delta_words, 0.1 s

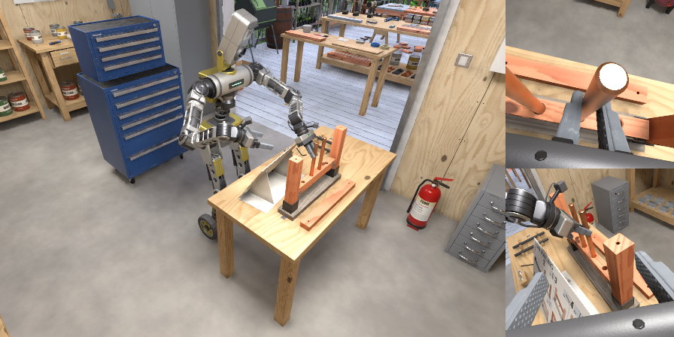R 69 715 1177, 85 40 35, 38 0 -92, 100. L 331 871 1305, 49 75 -45, -67 0 -74, 18. Base. Camera 1860, 1 59 80, 100 -2 0

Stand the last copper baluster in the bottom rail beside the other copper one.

R right 0 L left 1 down 6 tipaway 0 close 17 B500500500
